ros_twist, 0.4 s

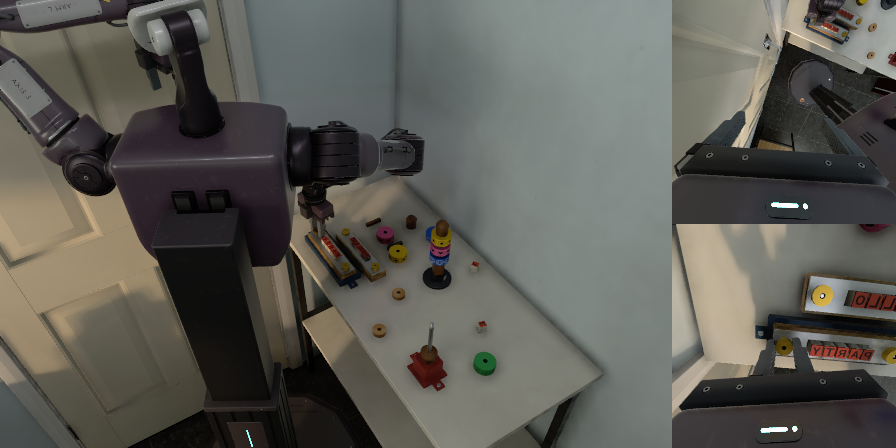R 429 -144 50, -1 0 -100, -75 -66 0, 24. L 323 140 584, 0 0 -100, -70 -71 0, 110. Base. Camera -788 -274 1227, 72 5 -69, 1 -100 -5

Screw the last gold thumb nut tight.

right_twist: {linear: {x: 0.000, y: 0.000, z: 0.000}, angular: {x: 0.00, y: 0.00, z: -2.08}}
right_gripper: {position: 0.000}
left_twist: {linear: {x: 0.000, y: 0.000, z: 0.000}, angular: {x: 0.00, y: 0.00, z: 0.00}}
left_gripper: {position: 0.110}
cmd_vel: {linear: {x: 0.000, y: 0.000}, angular: {z: 0.000}}
